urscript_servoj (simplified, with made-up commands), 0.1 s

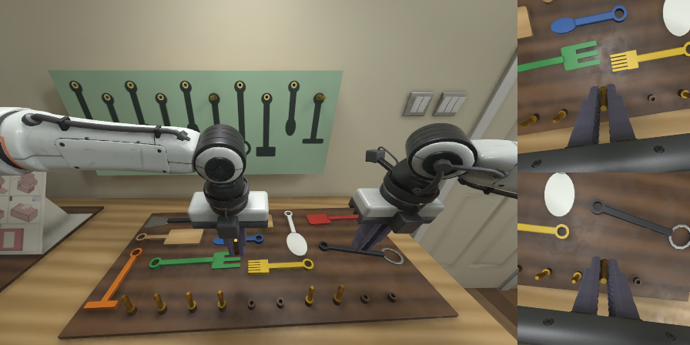R joints 109 59 -94 119 -87 89 -120, 441 -246 159, 23 0 -97, 0 -100 0, 11. L joints 116 22 -100 108 99 -81 84, 434 45 159, 23 0 -97, 0 -100 0, 11. Torso joints 312. Base. Head -1 27. Camera 161 -1 491, 89 -1 -45, -1 -100 0
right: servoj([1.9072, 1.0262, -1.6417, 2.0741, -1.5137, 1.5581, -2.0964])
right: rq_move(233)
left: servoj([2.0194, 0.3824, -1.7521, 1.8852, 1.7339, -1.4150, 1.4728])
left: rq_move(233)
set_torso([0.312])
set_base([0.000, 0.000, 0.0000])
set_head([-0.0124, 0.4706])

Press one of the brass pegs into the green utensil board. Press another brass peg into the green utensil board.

right: servoj([1.9755, 0.9906, -1.6251, 2.0846, -1.5880, 1.5281, -2.0494])
right: rq_move(255)
left: servoj([2.0964, 0.4413, -1.7455, 1.9226, 1.6474, -1.4210, 1.4655])
left: rq_move(255)
set_base([0.000, 0.000, -0.0001])
